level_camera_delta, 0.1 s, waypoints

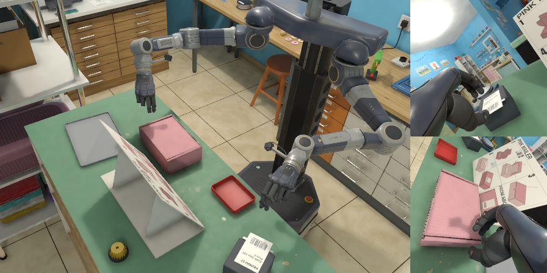R -197 918 1199, 0 100 0, 17 0 -98, 28, tips 15 25 124, 24 69 125, 6 68 125, -10 40 66, -22 39 60. L 215 922 713, -36 74 -57, 40 67 62, 31, tips 15 -25 124, 23 -71 125, 6 -71 125, -10 -40 66, -21 -39 59. Base. Camera 1068, 2 67 74, 100 -3 0

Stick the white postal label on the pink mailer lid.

R500500500499501499501t500500500i500500499m500500500r500500500l500501498 L510497475497497503501t500502500i500499500m500499500r500500500l499500500 B500501500
